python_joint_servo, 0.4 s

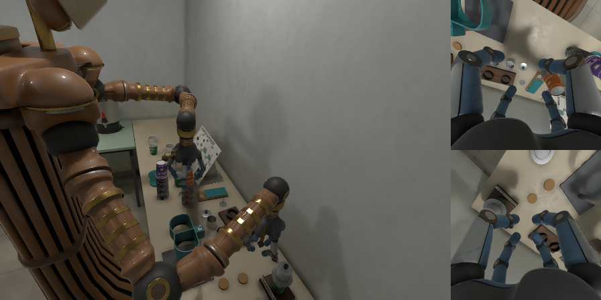R joints 71 59 -78 101 60 -106 -68, 634 -480 242, 0 0 -100, 0 100 0, 44, tips 0 -32 179, 31 0 178, 0 31 178, -31 0 178. L joints 15 83 -91 122 83 -92 85, 446 -93 333, 1 -1 -100, -93 37 -1, 74, tips 0 48 179, 70 0 179, 0 -46 178, -72 0 179. Torso joints 429. Base. Camera 237 -869 948, 40 77 -50, 91 -40 10
right.servo_j([1.245, 1.025, -1.354, 1.764, 1.054, -1.853, -1.189])
right.gripper.move(0.044)
right.move_thumb(0.000, -0.032, 0.179)
right.move_index(0.031, 0.000, 0.178)
right.move_middle(0.000, 0.031, 0.178)
right.move_ring(-0.031, 0.000, 0.178)
left.servo_j([0.268, 1.452, -1.591, 2.136, 1.447, -1.609, 1.490])
left.gripper.move(0.074)
left.move_thumb(0.000, 0.048, 0.179)
left.move_index(0.070, 0.000, 0.179)
left.move_middle(0.000, -0.046, 0.178)
left.move_ring(-0.072, 0.000, 0.179)
torso.move(0.429)
base.move(0.000, 0.000, 0.000)

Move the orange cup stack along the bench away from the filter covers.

right.servo_j([1.244, 1.028, -1.352, 1.764, 1.056, -1.854, -1.189])
right.move_index(0.032, 0.000, 0.178)
right.move_middle(0.000, 0.032, 0.178)
left.servo_j([0.507, 1.483, -1.618, 2.222, 1.471, -1.586, 0.904])
left.gripper.move(0.076)
left.move_thumb(0.000, 0.047, 0.179)
left.move_index(0.052, 0.000, 0.179)
left.move_middle(0.000, -0.048, 0.179)
left.move_ring(-0.054, 0.000, 0.179)
torso.move(0.427)
